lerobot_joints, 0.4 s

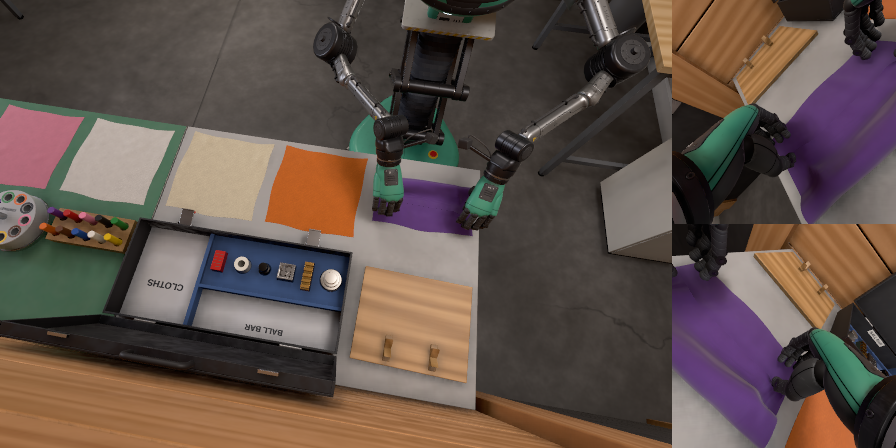R joints 53 24 -45 82 32 -68 23, 631 -107 826, -1 -1 -100, 97 25 -1, 25, tips 15 27 124, 20 67 126, 4 67 125, -13 67 122, -28 69 109. L joints 79 34 -84 81 51 -54 42, 634 99 828, 0 0 -100, -97 25 0, 24, tips 15 -27 124, 21 -67 126, 4 -67 125, -13 -67 122, -28 -69 109. Torso joints 234. Base. Camera 1038 -200 1687, -35 -4 -94, -16 99 1
{"right_j1.pos": 53.4, "right_j2.pos": 24.0, "right_j3.pos": -45.0, "right_j4.pos": 81.8, "right_j5.pos": 31.8, "right_j6.pos": -68.4, "right_j7.pos": 23.4, "right_grip.pos": 26, "right_thumb_x.pos": 15.4, "right_thumb_y.pos": 26.8, "right_thumb_z.pos": 124.2, "right_index_x.pos": 20.5, "right_index_y.pos": 66.9, "right_index_z.pos": 125.7, "right_middle_x.pos": 4.1, "right_middle_y.pos": 66.5, "right_middle_z.pos": 125.2, "right_ring_x.pos": -12.9, "right_ring_y.pos": 67.0, "right_ring_z.pos": 121.9, "right_little_x.pos": -27.7, "right_little_y.pos": 68.7, "right_little_z.pos": 109.4, "left_j1.pos": 79.0, "left_j2.pos": 33.6, "left_j3.pos": -83.9, "left_j4.pos": 81.0, "left_j5.pos": 51.2, "left_j6.pos": -53.5, "left_j7.pos": 42.1, "left_grip.pos": 26, "left_thumb_x.pos": 14.8, "left_thumb_y.pos": -27.2, "left_thumb_z.pos": 124.2, "left_index_x.pos": 21.0, "left_index_y.pos": -66.7, "left_index_z.pos": 125.6, "left_middle_x.pos": 4.3, "left_middle_y.pos": -66.7, "left_middle_z.pos": 125.5, "left_ring_x.pos": -12.8, "left_ring_y.pos": -66.7, "left_ring_z.pos": 121.7, "left_little_x.pos": -27.6, "left_little_y.pos": -68.9, "left_little_z.pos": 108.9, "t1.pos": 233.7, "forward.pos": 0.0, "left.pos": 0.0, "turn_left.pos": 0.0}

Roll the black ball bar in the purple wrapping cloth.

{"right_j1.pos": 56.4, "right_j2.pos": 23.6, "right_j3.pos": -43.9, "right_j4.pos": 82.2, "right_j5.pos": 33.3, "right_j6.pos": -71.9, "right_j7.pos": 22.6, "right_grip.pos": 26, "right_thumb_x.pos": 15.3, "right_thumb_y.pos": 26.8, "right_thumb_z.pos": 124.6, "right_index_x.pos": 20.4, "right_index_y.pos": 67.3, "right_index_z.pos": 125.3, "right_middle_x.pos": 4.0, "right_middle_y.pos": 67.0, "right_middle_z.pos": 125.1, "right_ring_x.pos": -12.8, "right_ring_y.pos": 67.1, "right_ring_z.pos": 121.9, "right_little_x.pos": -27.8, "right_little_y.pos": 69.3, "right_little_z.pos": 109.2, "left_j1.pos": 81.4, "left_j2.pos": 33.8, "left_j3.pos": -82.1, "left_j4.pos": 81.6, "left_j5.pos": 53.6, "left_j6.pos": -56.6, "left_j7.pos": 40.3, "left_grip.pos": 26, "left_thumb_x.pos": 14.9, "left_thumb_y.pos": -26.7, "left_thumb_z.pos": 125.0, "left_index_x.pos": 20.9, "left_index_y.pos": -67.2, "left_index_z.pos": 125.4, "left_middle_x.pos": 4.3, "left_middle_y.pos": -66.8, "left_middle_z.pos": 125.5, "left_ring_x.pos": -12.0, "left_ring_y.pos": -67.4, "left_ring_z.pos": 122.0, "left_little_x.pos": -27.6, "left_little_y.pos": -69.5, "left_little_z.pos": 109.1, "t1.pos": 233.7, "forward.pos": 0.0, "left.pos": 0.0, "turn_left.pos": 0.0}
